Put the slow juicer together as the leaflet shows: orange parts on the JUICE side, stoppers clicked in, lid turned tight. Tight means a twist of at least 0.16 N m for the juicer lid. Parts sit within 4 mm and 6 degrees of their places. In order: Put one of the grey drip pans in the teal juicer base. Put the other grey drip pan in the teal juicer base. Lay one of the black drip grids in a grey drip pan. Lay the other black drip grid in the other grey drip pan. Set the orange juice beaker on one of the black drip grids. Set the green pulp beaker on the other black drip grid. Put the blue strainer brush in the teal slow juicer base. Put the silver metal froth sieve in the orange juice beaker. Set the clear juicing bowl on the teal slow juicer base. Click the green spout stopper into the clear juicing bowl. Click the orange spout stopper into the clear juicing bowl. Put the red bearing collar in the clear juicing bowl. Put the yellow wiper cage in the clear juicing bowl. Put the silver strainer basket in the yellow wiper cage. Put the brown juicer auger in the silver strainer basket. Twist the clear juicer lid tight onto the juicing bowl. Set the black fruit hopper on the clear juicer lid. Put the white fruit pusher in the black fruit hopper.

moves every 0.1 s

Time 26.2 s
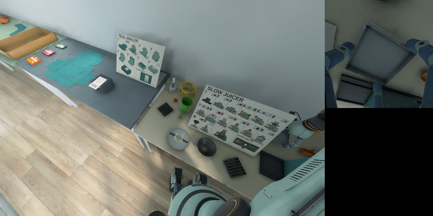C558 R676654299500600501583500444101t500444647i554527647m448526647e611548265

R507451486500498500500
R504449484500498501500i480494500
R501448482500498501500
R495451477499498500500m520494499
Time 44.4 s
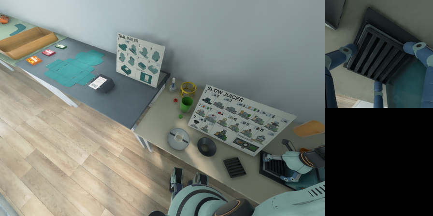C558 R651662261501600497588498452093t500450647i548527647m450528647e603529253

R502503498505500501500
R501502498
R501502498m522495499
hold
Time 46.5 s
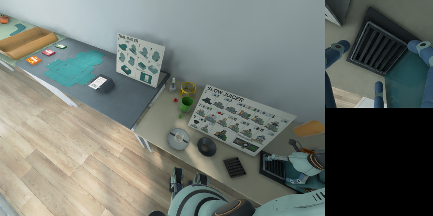C558 R652655261500600501588500452109t500437647i554531647m446531646e600525249

hold
hold
R495495502500498500500t500494500i505503500m495503500
R488489505500496500500
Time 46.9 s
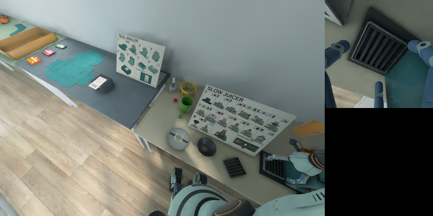C558 R651655261500600500588500453111t500436647i555532647m445532647e599524249

R477484508500494500500
R466481511500491501500
R459477512500489501500
R455475511500487500500
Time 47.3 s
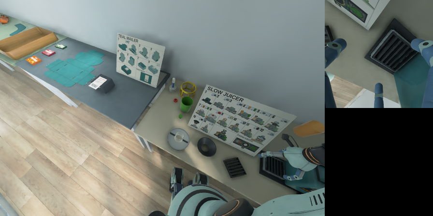C558 R637646265500600500594500465120t500432647i559534647m441534647e586516249

R453477510500486500500
R451482509500485501500
R450489511500483501500
R450495515500480501500
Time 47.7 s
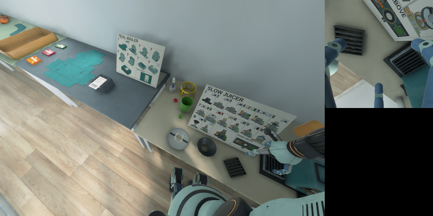C558 R616639270501600500599499488120t500432647i559534647m441534647e568508245

R454499524500477501500
R458501531500475501500
R458501534500473501500
R456501533500473501500
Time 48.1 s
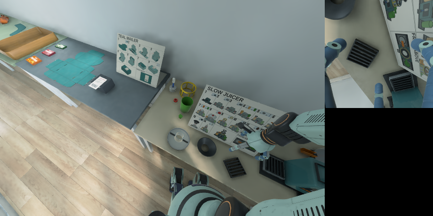C558 R597638282501600500597499525120t500432647i559534647m441534647e560507245

R454503530500473501500
R453506526501473502500
R452509523501473502500
R450512520500473501500
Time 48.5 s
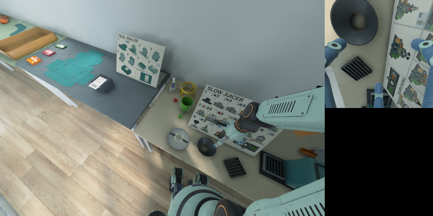C558 R576641293501600500579499561120t500432647i559534647m441534647e556507248

R449513515500474501500
R450513513501475501500
R454512515501476502500
R460510517500480502500
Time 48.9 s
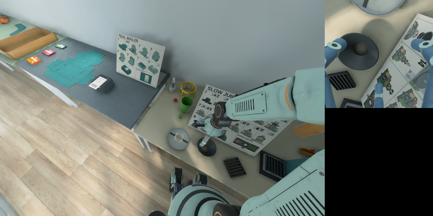C558 R555646300501600500551499586120t500432647i559534647m441534647e552510255

R470508516500485501500
R481506514500491501500
R491503508500496501500
hold
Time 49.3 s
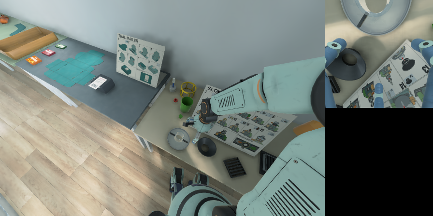C558 R546648305500600499537500593120t500432647i559534647m441534647e549512261

hold
hold
hold
B499497500
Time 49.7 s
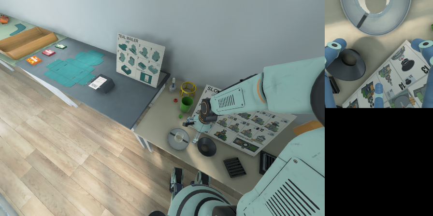C558 R546648305500600500537500593120t500432647i559534647m441534647e549512261

B498493500
B498490500
B497487500
B496484500
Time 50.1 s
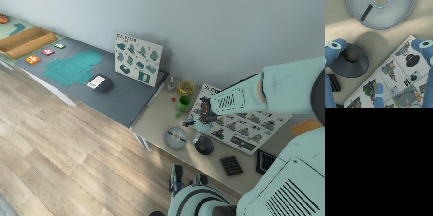C558 R546648305500600500537500593120t500432647i559534647m441534647e549512261

B495481500
B494478500
B494475500
B493472500
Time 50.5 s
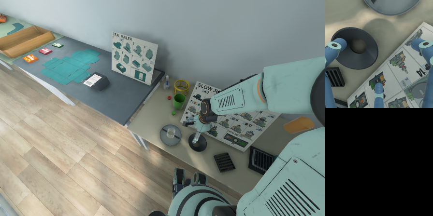C558 R546648305500600500537500593120t500432647i559534647m441534647e548512262

B493470501
B492468501
B492467500
B491466500
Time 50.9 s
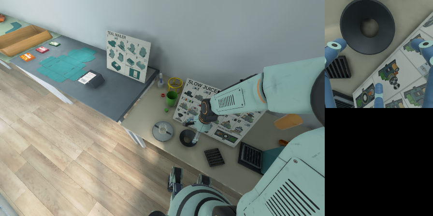C558 R546648305500600500537500593120t500432647i559534647m441534647e548512262

B491464500
B491462500
B490462500
B490462500
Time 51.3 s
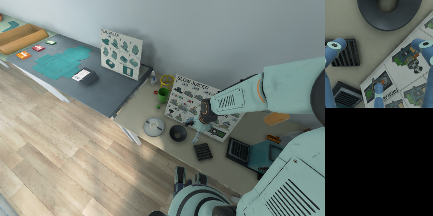C558 R546648305500600500537500593120t500432647i559534647m441534647e547512262

B491462501
B491461501
B490462500
B490462500
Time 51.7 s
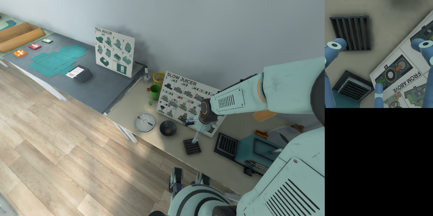C558 R546648305500600500537500593120t500432647i559534647m441534647e547512262

B491463500
B492465500
B492467500
B492469500
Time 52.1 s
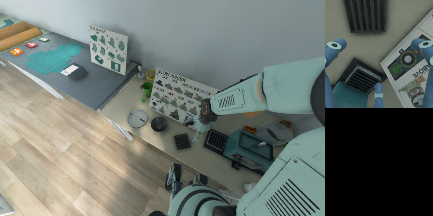C558 R546648305500600500537500593120t500432647i559534647m441534647e548512262

B492471501
B493473501
B494475500
B495478500
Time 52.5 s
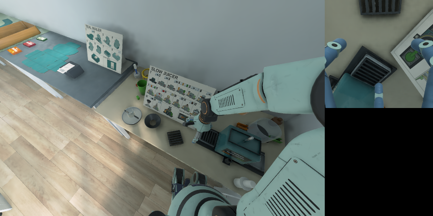C558 R546648305500600500537500593120t500432647i559534647m441534647e548512261

B495481500
B496484500
B497487500
B498491500
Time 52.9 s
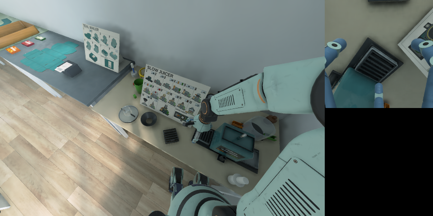C558 R546648305500600500537500593120t500432647i559534647m441534647e549512261

B498494500
hold
hold
hold
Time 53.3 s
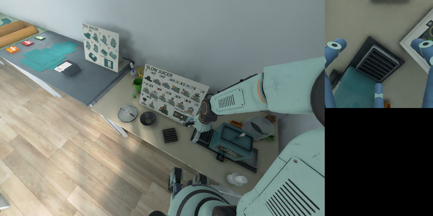C558 R546648305500600500537500593120t500432647i559534647m441534647e549512261

hold
hold
R492502500500497500500
R483505500500493500500
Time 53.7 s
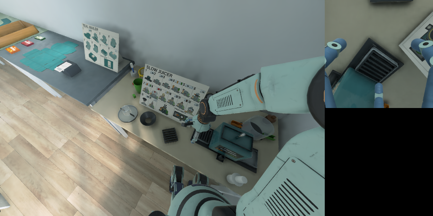C558 R543649306500600500534500594120t500432647i559534647m441534647e549512261

R472508500500488500500
R462510500500483500500
R454512500500480500500
R451513500500479501500
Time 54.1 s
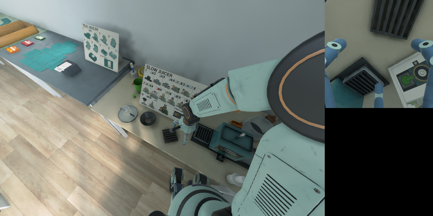C558 R526654306501600500508500600120t500432647i559534647m441534647e542515266

R454513500500480501500
R458512500500482501500
R468509500500486501500
R479505500500491501500
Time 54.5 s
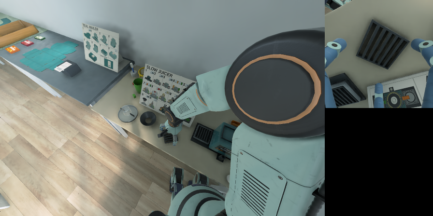C558 R510658306501600500484500599120t500432647i559534647m441534647e533520271

R490502500500496501500
R497501500
hold
R501500500500500500500
hold
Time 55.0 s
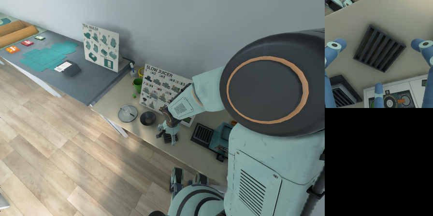C558 R508659306500600500481500598120t500432647i559534647m441534647e531520272

R500501500
R500505499
R500510499
R501514499
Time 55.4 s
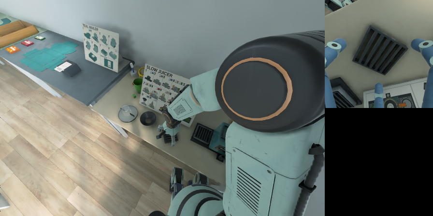C558 R508662306500600500481500598120t500432647i559534647m441534647e531522273

R501516499
R500515500
R500512500
R500506500
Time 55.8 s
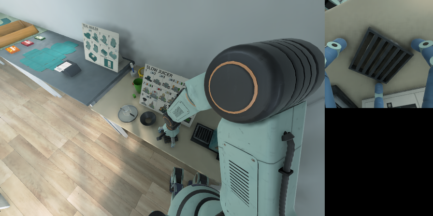C558 R509668305500600500481500598120t500432647i559534647m441534647e529526278

hold
R500500500
hold
Rt500507500i496497500m505497500
Rt500513500i490494500m511494500
Rm511494500
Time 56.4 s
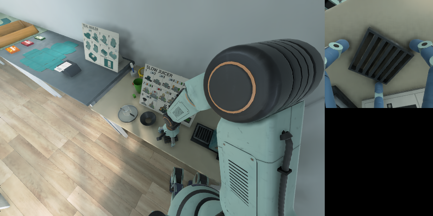C558 R509668305500600500481500598109t500438647i555532647m446531647e529526278

Rt500507500i490494500m511494500
Rt500503500i501500500m500500501
Rt500503500i501501500m499501500
Rt500506500
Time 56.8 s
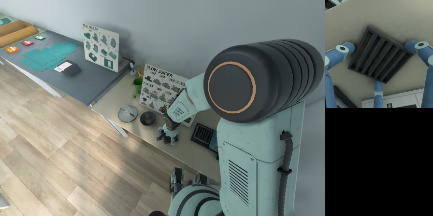C558 R509668305500600500481500598099t500446647i552529647m449529647e529526278

Rt500496500i497500500m502499500
Rt500499500i491496500m509496500
Rt500505499i484491499m516492499
Rt500511499i481489498m519490498
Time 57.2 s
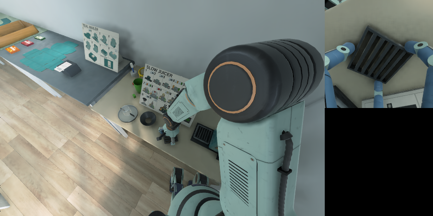C558 R509668305500600500481500598095t500447647i550527647m451526647e529526278

Ri481492499
R500499500m518492499
R502493500501499500500
R506485500
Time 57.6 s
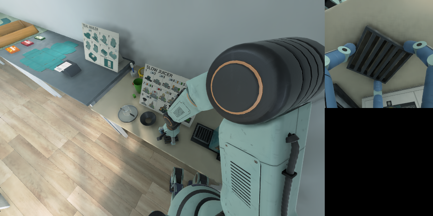C558 R509666305500600501481499598093t500448647i550526646m451525646e529525277

R517479499500497500500
R528474499500494500500m519493499
R536469499500493500500
R539467497499493500500
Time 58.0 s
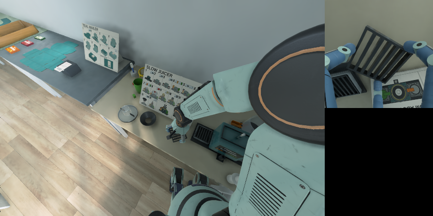C558 R522653305499600501472499596093t500448647i550526647m451525647e538517268

R540465495499492499500
R539465494500492499500
R539464494500492499500
R538465493499492499500
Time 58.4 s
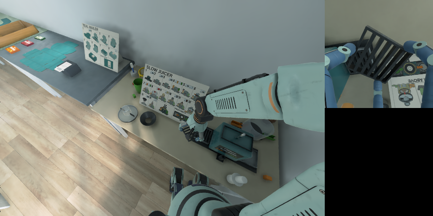C558 R539638302499600501461499592093t500448647i550526647m451525647e547508252

R538464493499492499500
R538463493499492499500
R538463494500491499500i481494499m519494499
R539464495500491499500
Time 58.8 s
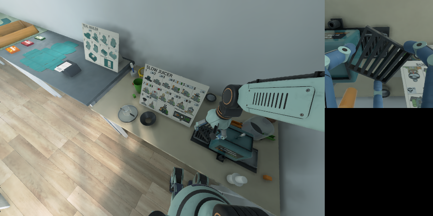C558 R556622299499600501449499586093t500448647i550526647m451526647e550503235

R541466494499491499500
R543469492499490499500
R545474489499489499500
R547479487499489499500
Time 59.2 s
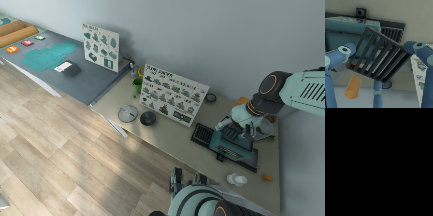C558 R574609294499600501436499577093t500448647i550526647m451526647e548502226

R550487487499489499500
R551495488499489499500
R553500488499489499500
R553504487500489498500
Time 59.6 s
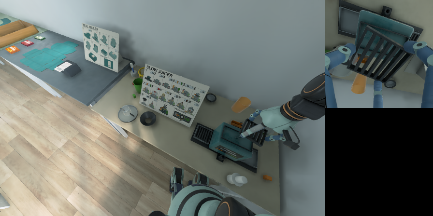C558 R597607289499600501424499565093t500448647i550526647m451526647e548502230

R550512487500490498500
R547520486499491499500
R544527485499491499500
R540532485500492499500i480494499m520494498
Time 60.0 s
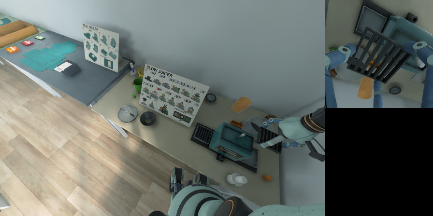C558 R616616282499600501415499553093t500448647i550526647m451526647e558504239

R535538485500493499500
R528542487500495499500
R518548492499497499500m520494498
R508551496
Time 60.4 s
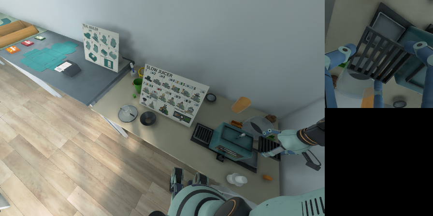C558 R627635278499600500412499548093t500449647i550527647m451526647e573510247

R502550499
R499544500
R499534500
R500523500m520494498
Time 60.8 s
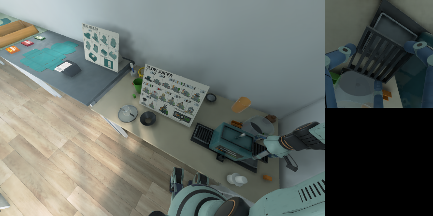C558 R627652278499600500412500548093t500449647i550527647m451526647e584518255

R500512500501500499500
hold
hold
Ri479494499
R499500500
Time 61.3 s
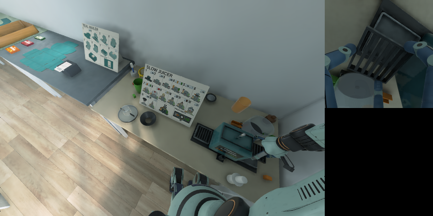C558 R627654278500600501412500548093t500449647i550527647m451527647e585519256

R496502498501500501500
R493505496503500501500
R490507494505500501500
R487508493506500502500
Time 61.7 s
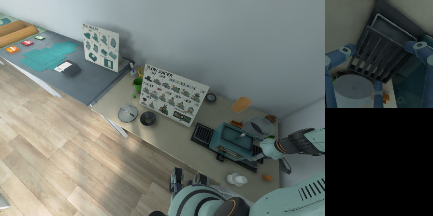C558 R624656276499600505412497548093t500449647i550527647m451527647e585519256

R489508494505501502500m520495498
R493508496503501501500t500507500
R497508498
R499508499i479494498
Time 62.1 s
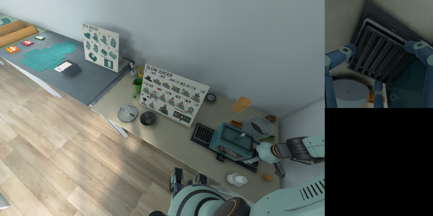C558 R621660275497599510413493548093t500449647i550527647m452527647e587520255

R500505498m520494498
R501501497
R501500496499500500500
R501501497498500500500
